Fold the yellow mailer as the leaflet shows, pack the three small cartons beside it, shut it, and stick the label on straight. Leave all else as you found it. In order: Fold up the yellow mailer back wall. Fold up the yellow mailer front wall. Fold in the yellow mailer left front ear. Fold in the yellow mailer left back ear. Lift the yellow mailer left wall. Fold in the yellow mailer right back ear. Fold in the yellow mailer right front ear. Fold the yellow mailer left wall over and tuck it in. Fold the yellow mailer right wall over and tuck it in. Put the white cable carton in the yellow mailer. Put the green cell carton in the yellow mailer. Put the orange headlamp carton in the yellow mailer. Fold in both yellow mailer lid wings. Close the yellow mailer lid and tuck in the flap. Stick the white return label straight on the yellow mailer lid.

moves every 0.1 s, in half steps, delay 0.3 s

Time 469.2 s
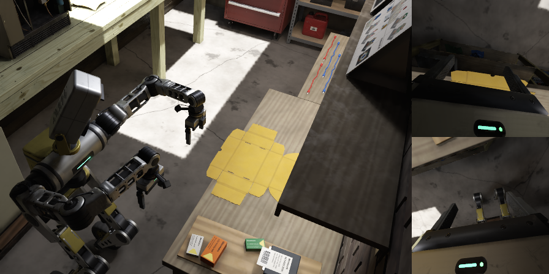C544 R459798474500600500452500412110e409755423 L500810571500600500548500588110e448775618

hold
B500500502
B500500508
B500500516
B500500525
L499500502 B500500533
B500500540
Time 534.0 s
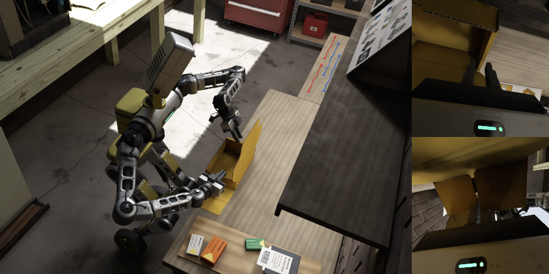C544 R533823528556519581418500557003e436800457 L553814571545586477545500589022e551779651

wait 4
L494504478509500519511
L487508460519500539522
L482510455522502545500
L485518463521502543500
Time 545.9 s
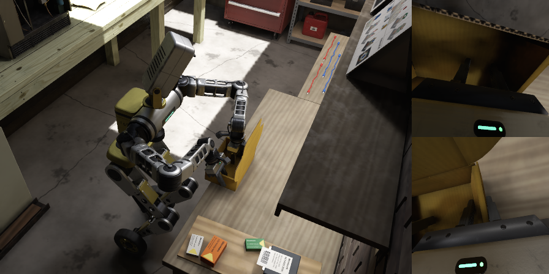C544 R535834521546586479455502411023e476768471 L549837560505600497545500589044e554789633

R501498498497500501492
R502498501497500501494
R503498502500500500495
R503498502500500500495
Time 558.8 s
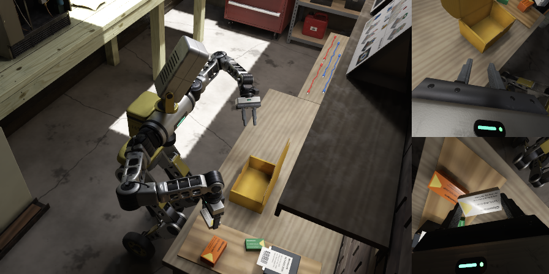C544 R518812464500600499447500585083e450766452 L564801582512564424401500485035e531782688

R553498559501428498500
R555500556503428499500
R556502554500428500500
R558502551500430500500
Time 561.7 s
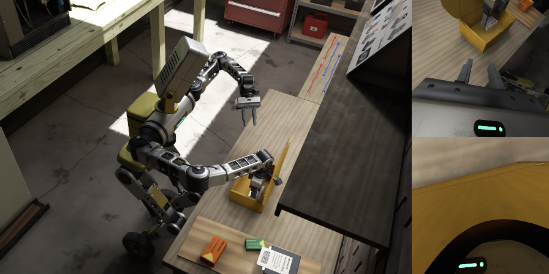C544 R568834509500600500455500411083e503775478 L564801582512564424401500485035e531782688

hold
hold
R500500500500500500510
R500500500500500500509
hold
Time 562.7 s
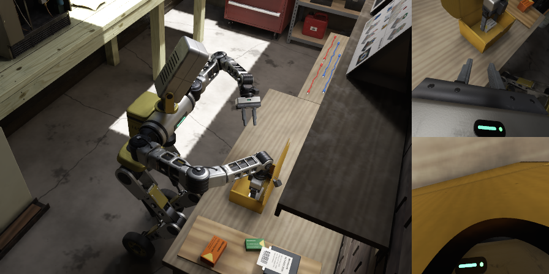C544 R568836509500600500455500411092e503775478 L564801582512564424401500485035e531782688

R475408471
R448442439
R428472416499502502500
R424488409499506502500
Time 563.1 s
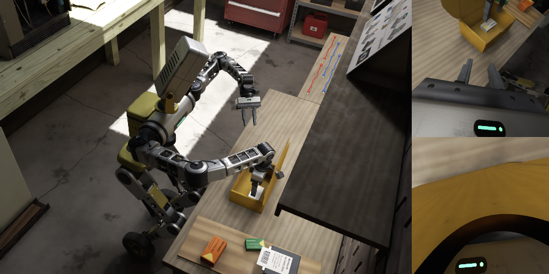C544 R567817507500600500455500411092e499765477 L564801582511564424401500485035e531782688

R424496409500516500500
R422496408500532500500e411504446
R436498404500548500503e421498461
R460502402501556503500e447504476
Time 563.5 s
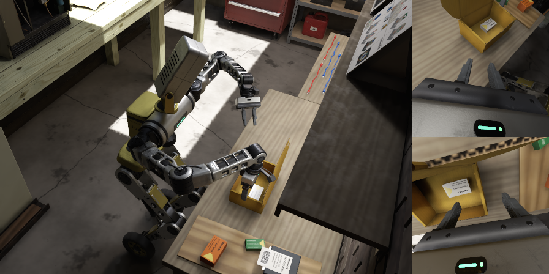C544 R551811489500600500452500412092e482765462 L564801582511564424401500485035e531782688

R500504405501562503503
R542508413499566502500
R566510423498564499500
R572510429498560499500
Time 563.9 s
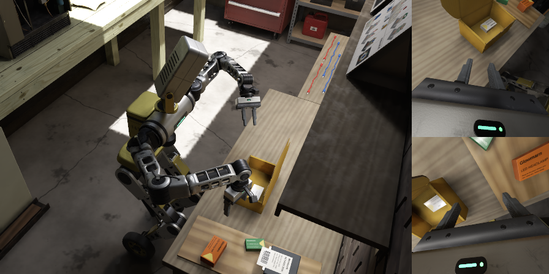C544 R540811467500600500423500436097e470766456 L564801582512564424401500485035e531782688

R566520434500556500500
R553542450498544499500
R539554465497528501503
R522536483498514499500
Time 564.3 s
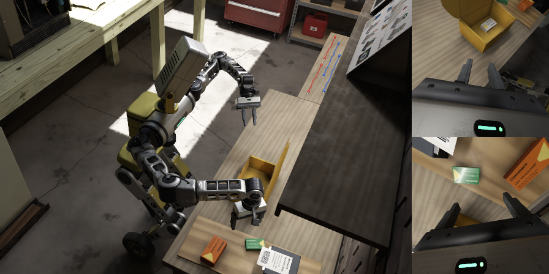C544 R553813450500600501402500479097e485768463 L564801582512564424401500485035e531782688

hold
hold
hold
hold
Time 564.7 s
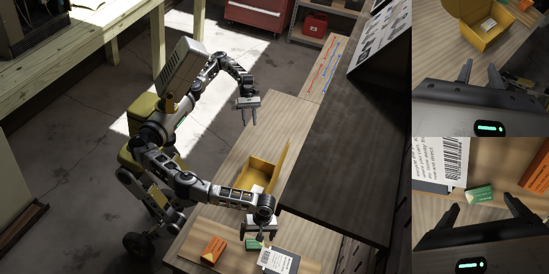C544 R560821444500600500400500499100e492772467 L564801582512564424401500485035e531782688

R500500500
hold
hold
R503534499
R504566498500502500500
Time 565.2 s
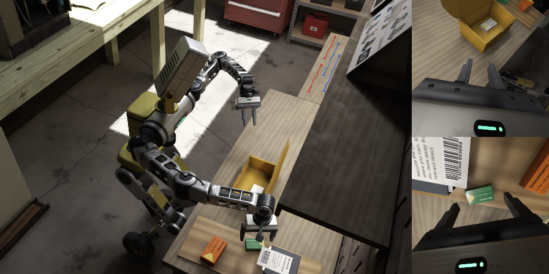C544 R560821444500600500400500498100e492772467 L564801582512564424401500485035e531782688

R502568497
R499548497
R498526499
hold
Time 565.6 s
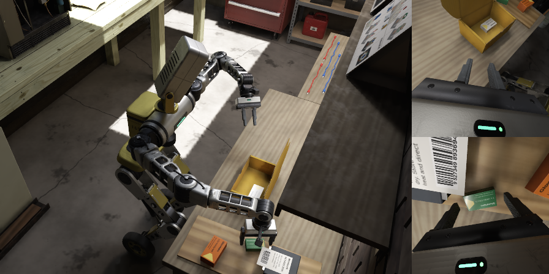C544 R560832443500600500400500499100e492777466 L564801582511564424401500485035e531782688

hold
R500500500500500500468
hold
hold
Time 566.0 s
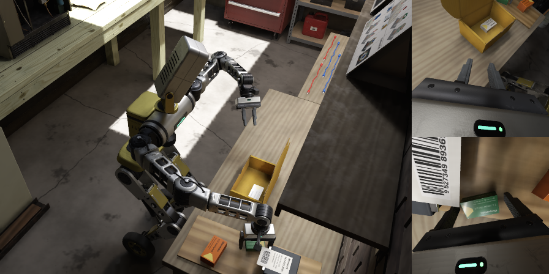C544 R560835443500600500400500499100e492778466 L564801582512564424401500485035e531782688

hold
hold
R500500500500500500493
R500500500500500500504
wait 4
R500486500
R500466500
R498426503
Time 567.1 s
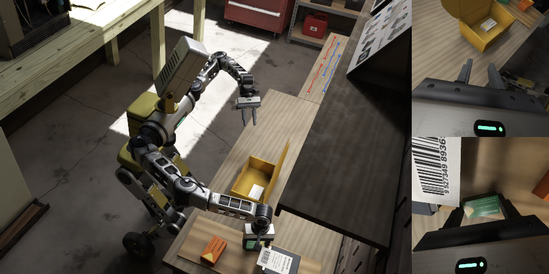C544 R560835443500600500400500499073e492778466 L564801582512564424401500485035e531782688

R494396510500498500500
R475414527500488500500
R456452544499476502500e441466466
R445472554502470501500e429474463
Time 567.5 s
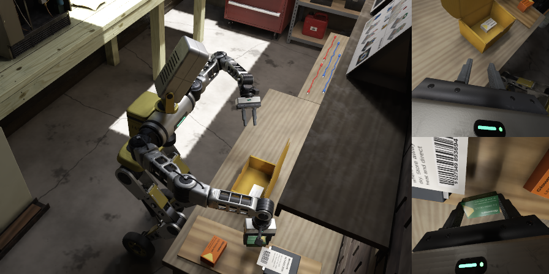C544 R560820444500600500400500498073e491772467 L564801582512564424401500485035e531782688

R434482568502464501500
R426492579502458501500
R439498596502454501500
R465500611502448501500
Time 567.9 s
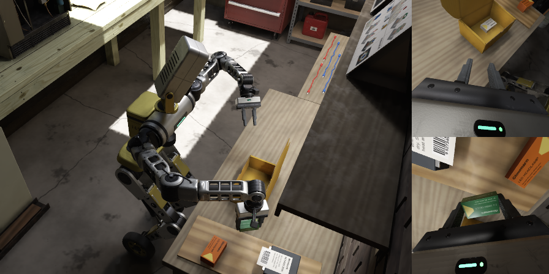C544 R548812456500600499403500476073e476766459 L564801582511564424401500485035e531782688

R503502618501446503500
R538504617501450503500
R556506618502452501500e582488546
R558506618503452499500
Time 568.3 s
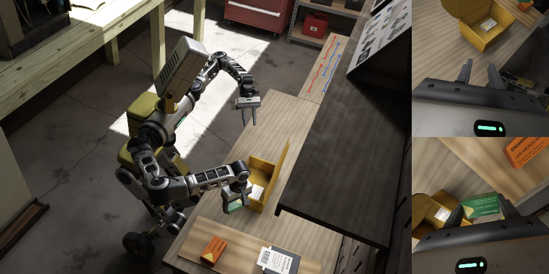C544 R540812479500600499419500442073e472765457 L564801582512564424401500485035e531782688

R555512609501454498500
R550524597500460500500
R533520563500474500500
hold
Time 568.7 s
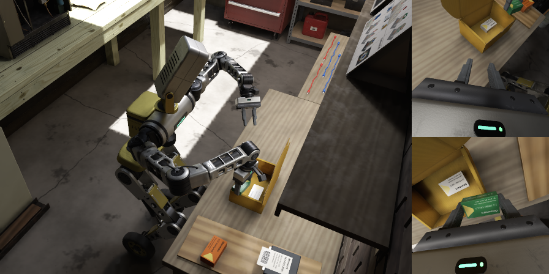C544 R553814504500600500445500416073e491764468 L564801582512564424401500485035e531782688

R502498501
hold
R500500500
hold
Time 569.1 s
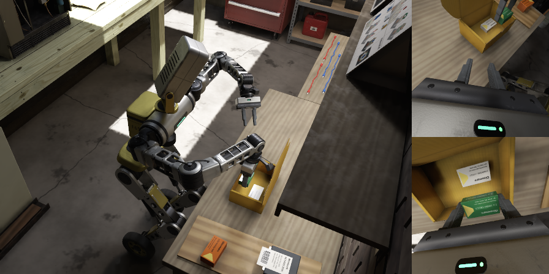C544 R557816512500600500455500411073e497765474 L564801582512564424401500485035e531782688

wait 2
R500526500
R498552499
R497562501
R499560502
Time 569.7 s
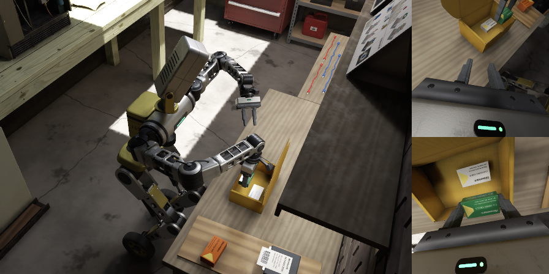C544 R557817512500600500455500411073e497766473 L564801582512564424401500485035e531782688

R499550502
R500540500
R500528500e502504501
R500518500e500502500
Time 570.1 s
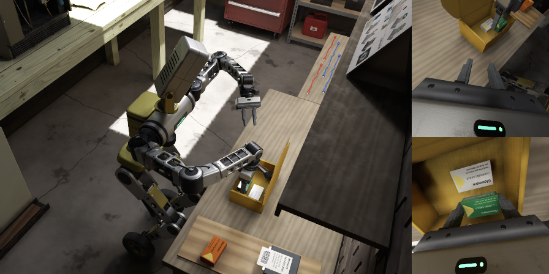C544 R557830513499600500455500411073e497773472 L564801582512564424401500485035e531782688

R500506500
hold
hold
hold
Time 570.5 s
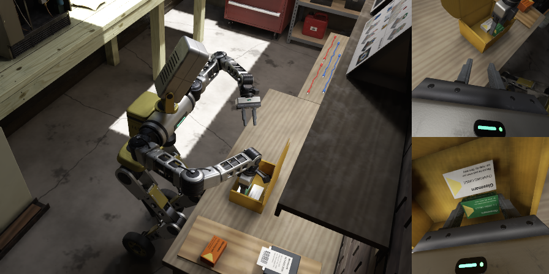C544 R557836513500600500455500411073e498774472 L564801582512564424401500485035e531782688

R500500500500500500510
R500500500500500500509
hold
hold
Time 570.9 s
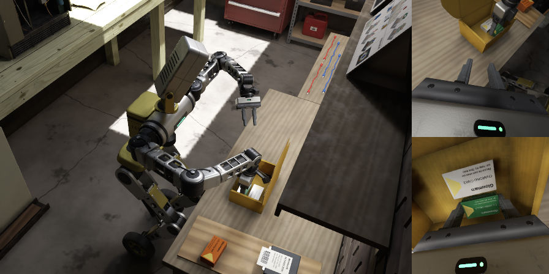C544 R557836513500600500455500411083e498774472 L564801582512564424401500485035e531782688

R500482500
R500452500
R498420496
R496398491
R487410474500514500500
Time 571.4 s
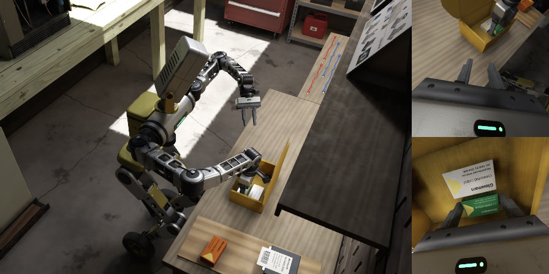C544 R557834513500600500455500411082e497773472 L564801582511564424401500485035e531782688

R475444451500538500500
R465476429500556500500
R457494415500564500500e438492455
R456502409500566500500e431496455
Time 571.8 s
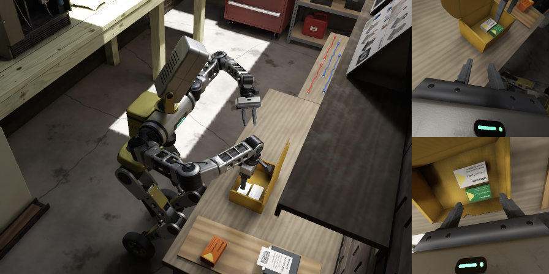C544 R555814508500600500448500415082e492764470 L564801582511564424401500485035e531782688

R455504406500566500500
R455502406499564502500
R455502406499564502500
R455504406500566500500
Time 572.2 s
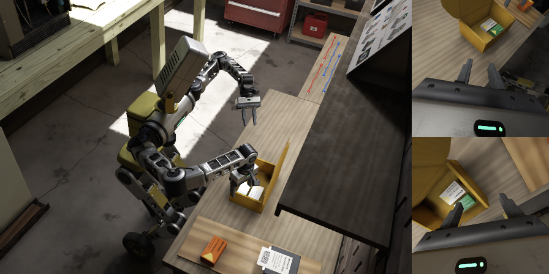C544 R545812489501600500414500450082e477764460 L564801582511564424401500485035e531782688

R452502407500566500500
R454502408500566500500e445504484
R458502410500566500500
R461512419500558500500
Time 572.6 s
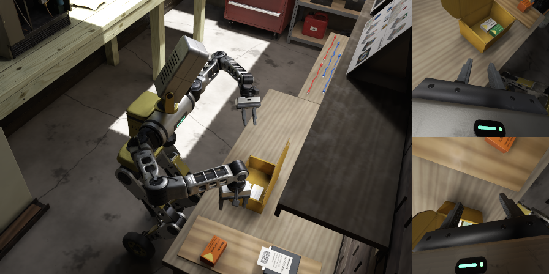C544 R535813468500600500400500499082e463766454 L564801582511564424401500485035e531782688

R466528431499546502500
R478530455499530502500
R491514481
R499502497498502499500
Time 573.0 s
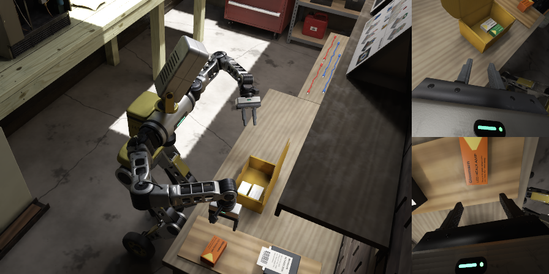C544 R526815450500600500410500544082e453769451 L564801582512564424401500485035e531782688

hold
R500500500
hold
hold
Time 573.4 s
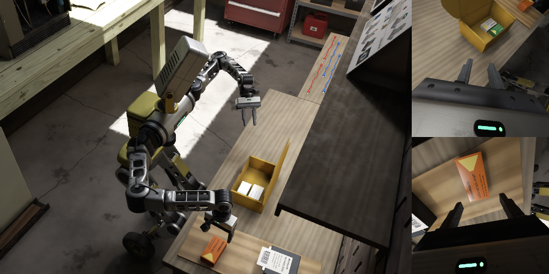C544 R524818445500600500415500553082e452770451 L564801582512564424401500485035e531782688

hold
R502534497
R502564492
R502560492502498501500
R501540498
R500530500
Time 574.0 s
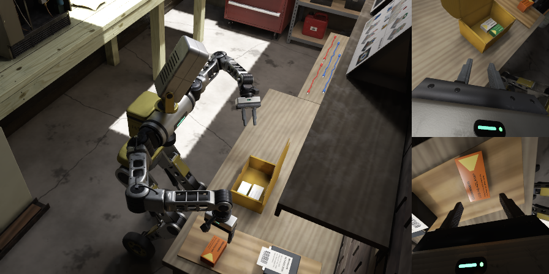C544 R524823445500600499415500552082e452772450 L564801582512564424401500485035e531782688

R500526500
R500516500
hold
hold
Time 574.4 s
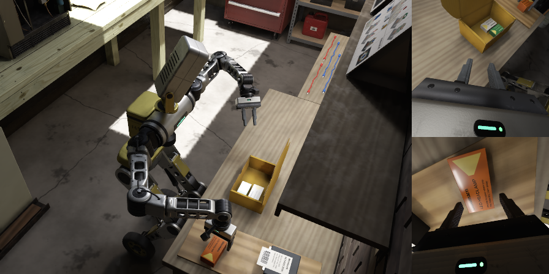C544 R524832444500600500414500552082e452775450 L564801582512564424401500485035e531782688

R500500500500500500470
hold
hold
hold
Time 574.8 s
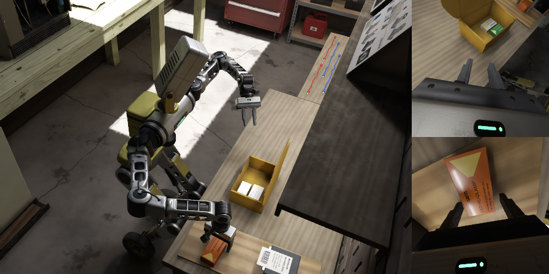C544 R524833444500600500414500552082e452775450 L564801582512564424401500485035e531782688

hold
R500500500500500500494
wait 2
R500486500
R500466500
R501430503e500472504
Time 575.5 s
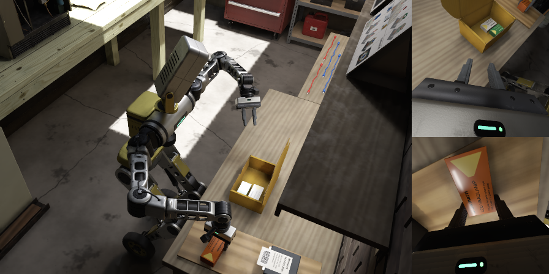C544 R524833444500600500414500552057e452775450 L564801582512564424401500485035e531782688

R503402511498498499500e505460507
R508410542500480500500
R516440576499462502500
R523470599499450502500
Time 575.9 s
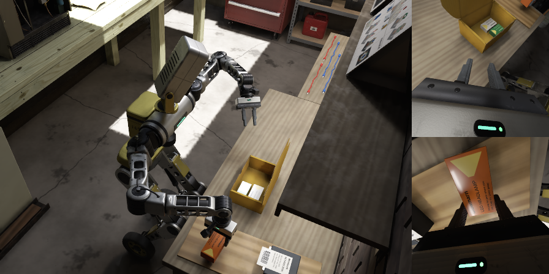C544 R524819445501600500414501551057e452770451 L564801582511564424401500485035e531782688

R525488612500446500500
R527496613500446500500
R531496613502444501500e556482519
R542498610502442501500e570480527
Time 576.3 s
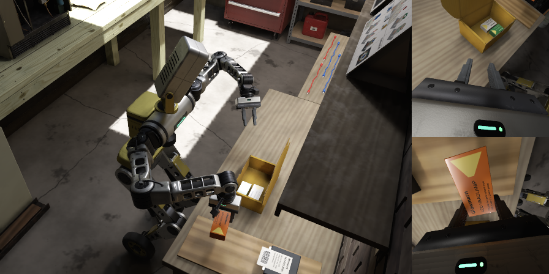C544 R528811462500600499403500523057e456766452 L564801582512564424401500485035e531782688

R552500605500444500500e579484535
R559504602500444500500e584490542
R564502600501444498500e586494551
R565502598501444498500e586496559
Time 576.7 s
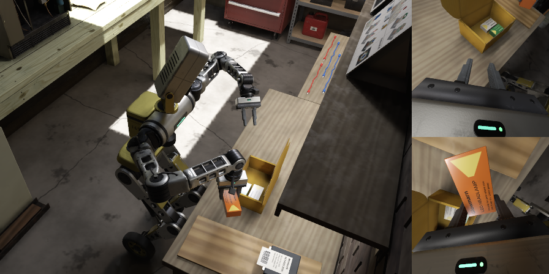C544 R536810487500600499402500480057e469762457 L564801582512564424401500485035e531782688

R563502597500444500500
R565502598500446500500
R564506596501446498500
R558514587501450498500
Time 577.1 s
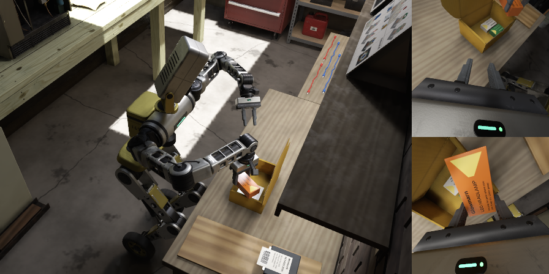C544 R552811512499600500423499436057e493761472 L564801582512564424401500485035e531782688

R546522571501460498500
R528516540501478498500
R510504511
R501498498498500499500
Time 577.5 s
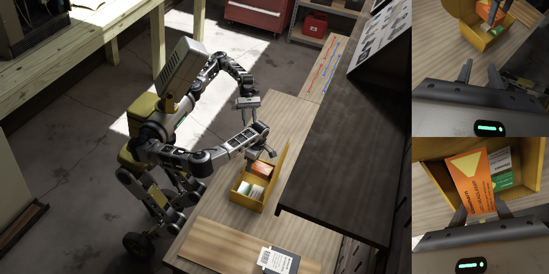C544 R565814532499600500452500412057e507764489 L564801582512564424401500485035e531782688

R499498497498500499500
hold
hold
hold
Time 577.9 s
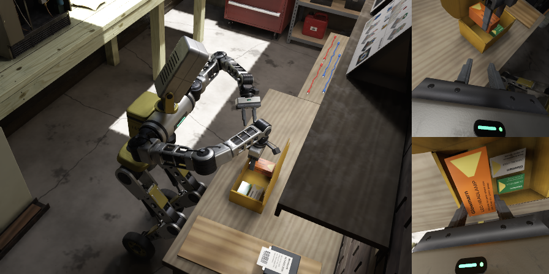C544 R566815533500600500455500411057e508765490 L564801582511564424401500485035e531782688

R500500500
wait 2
R500528500
R501554498
R501564498
R500560500
